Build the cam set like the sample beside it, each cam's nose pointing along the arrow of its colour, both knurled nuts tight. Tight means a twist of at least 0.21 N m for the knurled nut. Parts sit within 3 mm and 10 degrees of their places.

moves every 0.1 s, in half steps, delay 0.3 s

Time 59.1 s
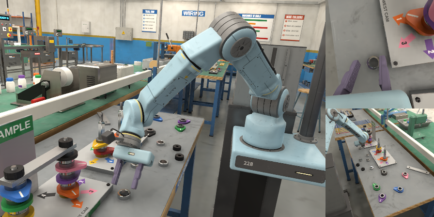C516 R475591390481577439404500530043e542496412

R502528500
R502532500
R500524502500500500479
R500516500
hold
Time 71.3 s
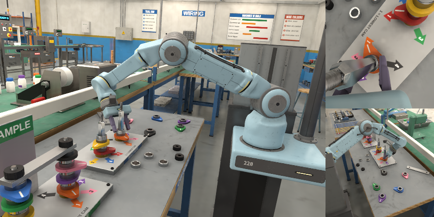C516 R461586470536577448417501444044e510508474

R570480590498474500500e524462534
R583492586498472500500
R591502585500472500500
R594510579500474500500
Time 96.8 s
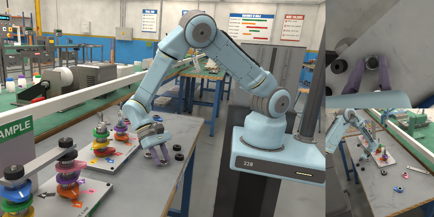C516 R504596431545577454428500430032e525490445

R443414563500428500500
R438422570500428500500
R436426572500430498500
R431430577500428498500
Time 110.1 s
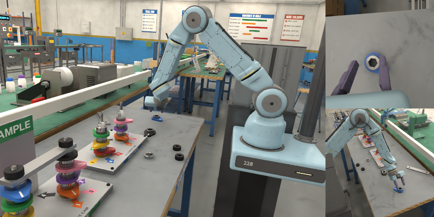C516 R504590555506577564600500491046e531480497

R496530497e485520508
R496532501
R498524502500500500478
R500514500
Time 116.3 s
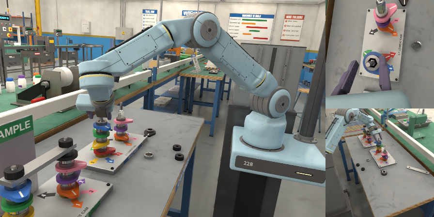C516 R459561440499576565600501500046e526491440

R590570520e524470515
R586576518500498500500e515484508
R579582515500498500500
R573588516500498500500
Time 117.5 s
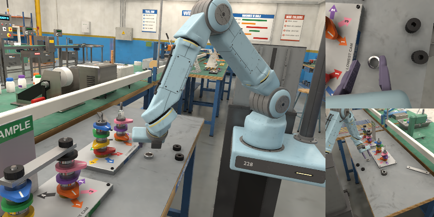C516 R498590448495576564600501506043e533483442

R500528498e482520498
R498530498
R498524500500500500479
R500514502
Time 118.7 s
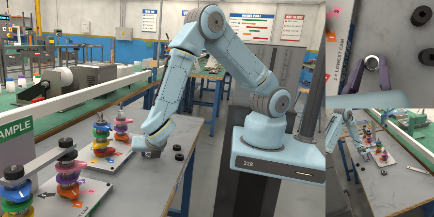C516 R498598448495577564600501506032e529488440

R475416521
R465410532
R458412539
R452416542
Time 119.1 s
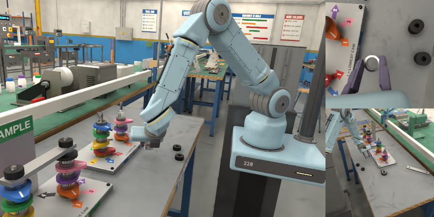C516 R496587450495577564600501507032e533482443

R447418545
R445426549e507484537
R440432554
R438450556
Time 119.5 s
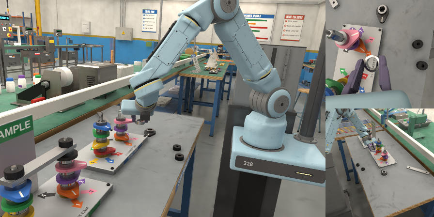C516 R486568459495577564600501507032e540473451

R443466549
R457486536
R472494526
R486500514
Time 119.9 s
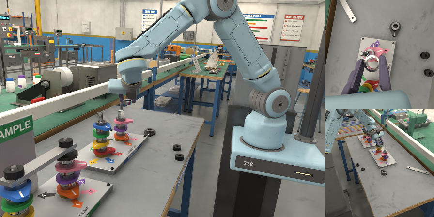C516 R474555470495577564600501506032e540471458

hold
hold
hold
R500518498
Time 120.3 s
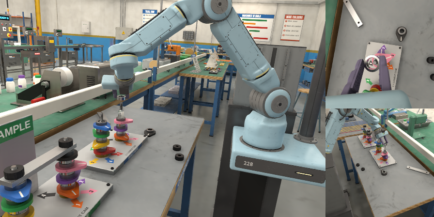C516 R468554475495577564600501506032e537472460

R501538496
R500548498
R500544500
R500536500
R500528498
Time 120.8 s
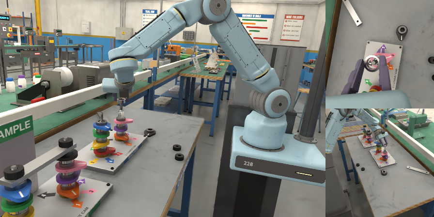C516 R468556475495576564600501506032e536474460

R500524500
R500526500
R500526500
R500522500500500500512
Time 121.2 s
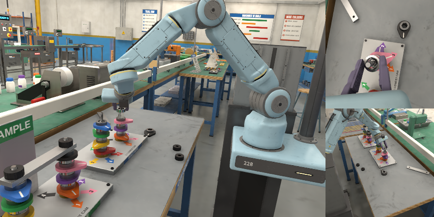C516 R468566475495576564600501506032e532477459

R502514500
R504506501
R504500501
hold
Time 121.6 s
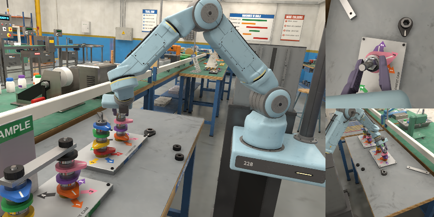C516 R468571475495577564600501506035e530480458

hold
R500478500e509490509
R502452502e520476513
R518430519500502500500
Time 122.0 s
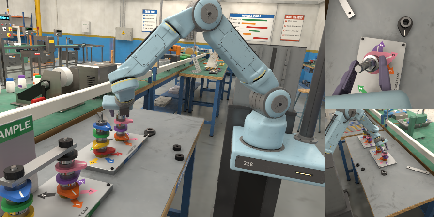C516 R469572475495577564600501506044e530480458

R534426535
R554466560500502500500
R570518576
R571552574
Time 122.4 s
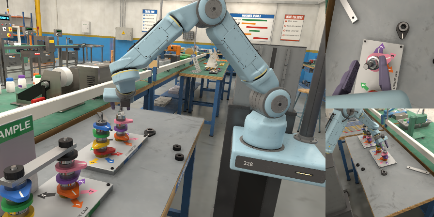C516 R470563476495576564600501506044e535475461

R565562567500502500500
R558572562e486510526
R551578555
R540582544500502500500
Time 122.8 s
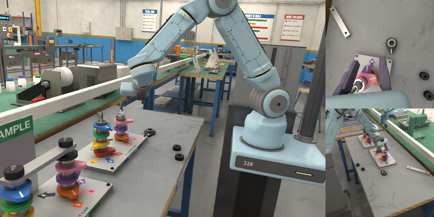C516 R482562489496576564600501505044e542467467

R526576528
R514560512
R505540505
R500520500
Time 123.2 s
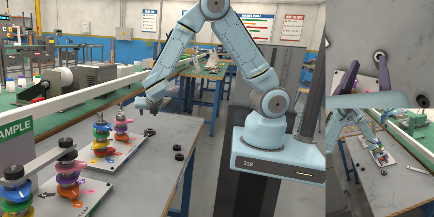C516 R495580503497577564600501504044e537471471

hold
hold
hold
R500514502
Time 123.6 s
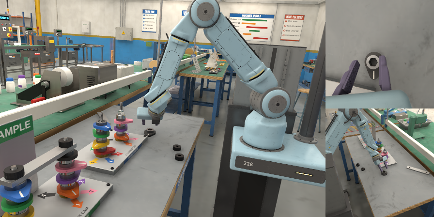C516 R497590504497577564600501504044e531477470

R500528502
R498532502
R500524500500500500480
R500514500
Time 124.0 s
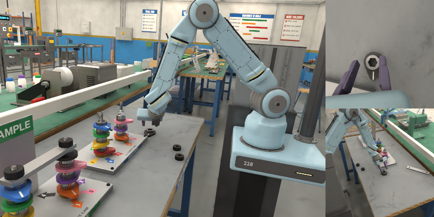C516 R497592505497577564600501504044e531478470

R500506500
hold
hold
R500480498500506500500e511486512
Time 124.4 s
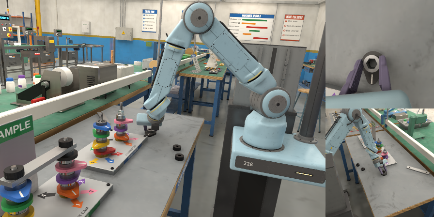C516 R497596505497577564600501504035e527481469

R497452494500516500500
R488422484500532500500
R478406469500546500500
R470400455500556500500
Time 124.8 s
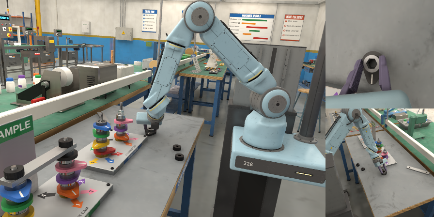C516 R497593504499577564600501500034e528481470

R463398448500560500500
R457400444500560498500
R454402441500560498500e484516488
R446416436500558500500
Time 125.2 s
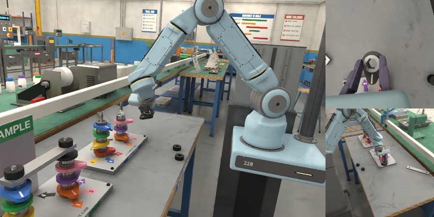C516 R492573497521577561594501465034e534474470

R442432436500554500500
R437460431500550500500
R437488431500546500500
R447506444500538498500
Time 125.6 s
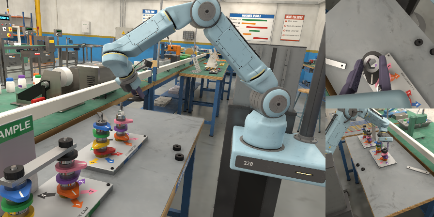C516 R481553485545577545570501428034e531477467

R465514463500526498500
R482510483502514500500
R493504493
hold
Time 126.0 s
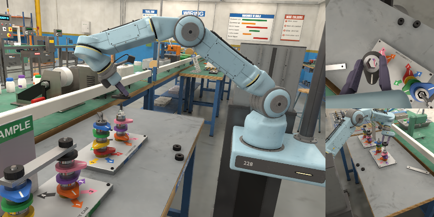C516 R469551471557577529545500411034e519492462

hold
R502518502500494502500
R503536505500488502500
R501544504
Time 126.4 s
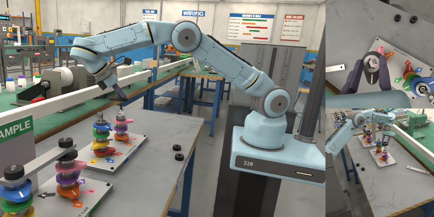C516 R468552470558576527541501409034e517496461

R500542502
R500524500
hold
hold
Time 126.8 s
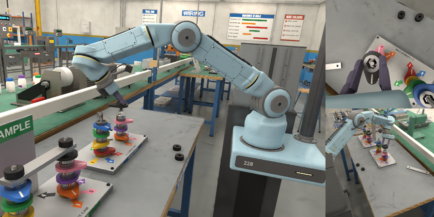C516 R468559471556577530546501411034e517497461

hold
R500502500
R500506500500500498500
R500512500
R498516500
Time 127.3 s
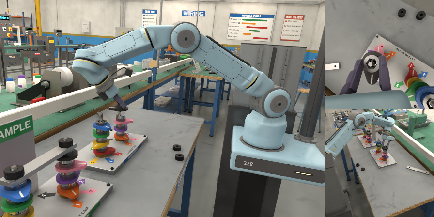C516 R468561471556577530546501411034e516498461

R500518500
R500520500500500500511
R500512498
R503504496
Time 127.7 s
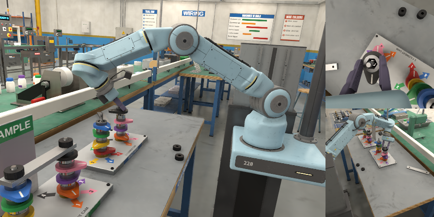C516 R468564470557577530546501411034e515499461

hold
hold
hold
hold
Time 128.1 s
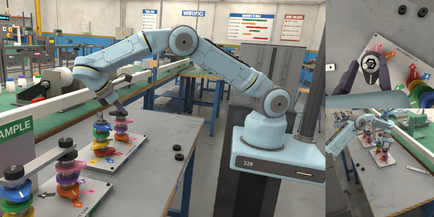C516 R468567470557577530546501411045e515500461

hold
R485480494500490502500
R467460493497476506500
R445456519495462507500
R430464555493452509500
R435496588491448509500
R451522606491446509500
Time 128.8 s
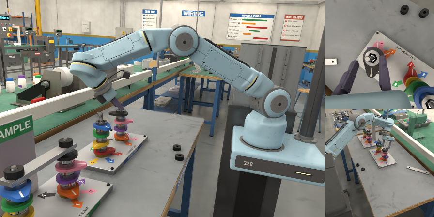C516 R465562469553578534553501415045e515500459

R460540616489444507500e506480574
R466546612489446507494e510480578
R473550611489446507500e512484578
R475550610487446506500
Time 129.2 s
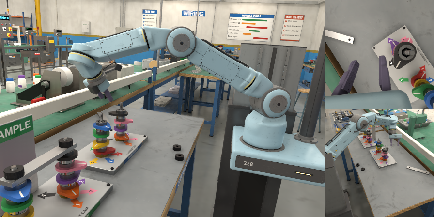C516 R451560486533583546581501441045e514501466

R473552607487448504500
R473554605488448502500
R474558603488446500500
R472556603486448500500
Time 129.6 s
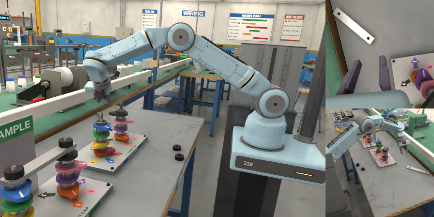C516 R445570510510587547598500478039e515498483

R474554589488454500500
R478550576490460501500
R485542550492470499500
R492534529494480499500
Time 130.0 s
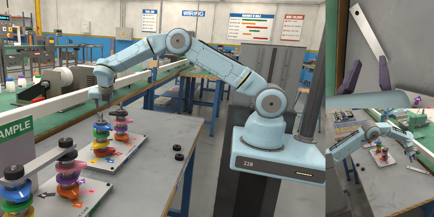C516 R438582532493591540598499517039e516504501

R496518512498490500500
R499506504
hold
hold
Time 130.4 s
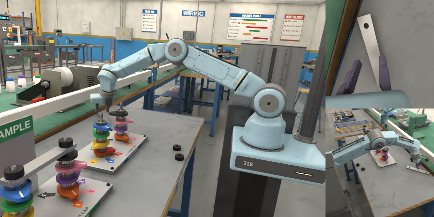C516 R435591544486594532592500540039e516513513

R502514500
R504528499
R502532498
R500526498500500500478
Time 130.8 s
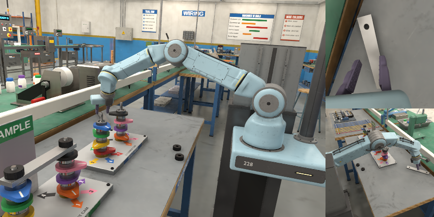C516 R435591544486594532591500541039e516514513

R500516500
R500508500
hold
hold
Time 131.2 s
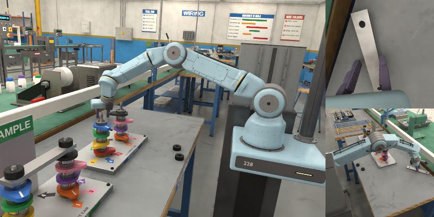C516 R435597544486594532591500541039e515516513

hold
hold
R503480494500502500500
R506456485500506500500
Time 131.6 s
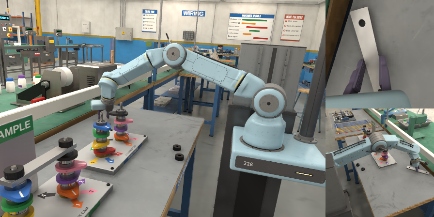C516 R435598544486594532591500541029e515517513

R513436461500512502500e515444482
R521430438500518500500
R525430419500520500500
R529436407500522500500
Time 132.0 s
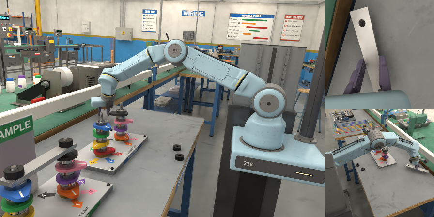C516 R436592541486594533593500538029e515513512

R531442405500524500500
R530444401500524500500
R530448399500522498500
R532452401500522498500
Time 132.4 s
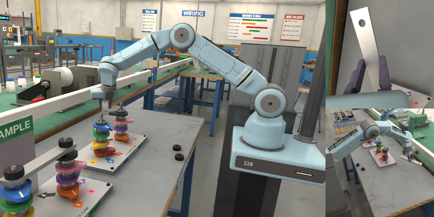C516 R442578524491594534597501523029e519498502

R532452397500524500500e519462448
R530452395500524500500
R530456397498522500500
R530458397500522500500
